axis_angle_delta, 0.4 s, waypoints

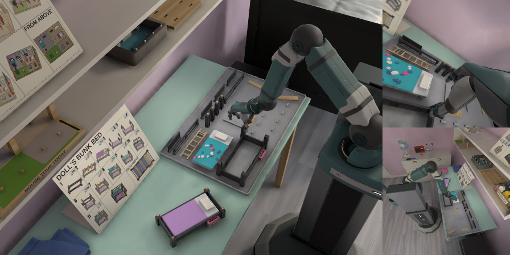R -46 -493 127, 3 -2 -100, -29 -96 2, 52, tips 15 -1 125, 15 89 126, 6 43 75. Base. Camera 1102 17 1508, -55 -36 -75, -54 84 -1

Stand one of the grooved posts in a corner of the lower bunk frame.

position: -0.4 -9.6 -0.5; rotation: 0.09 0.51 0.85 14.2; gripper: 2.6; thumb: 0.0 2.0 -0.1; index: 0.0 -1.7 0.0; middle: 0.0 0.0 0.0
base: 0.0 0.0 0.0
